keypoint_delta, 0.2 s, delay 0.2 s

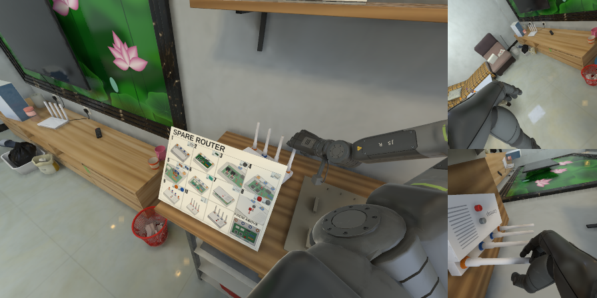R 298 473 552, 23 73 65, -82 -21 53, 19, tips 15 23 125, 15 71 126, 7 44 73, -10 40 66, -22 39 60. L -511 214 -121, 0 100 0, 76 0 -65, 96, tips 15 12 123, 21 -106 124, 4 -106 125, -13 -107 122, -28 -104 102. Base. Head -39 40. Camera 639, 1 66 75, 100 -1 0

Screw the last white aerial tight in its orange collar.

R514530482476462550463474522t500500500i500500500m499499501r500499499l500500500 L500500501 B500500500
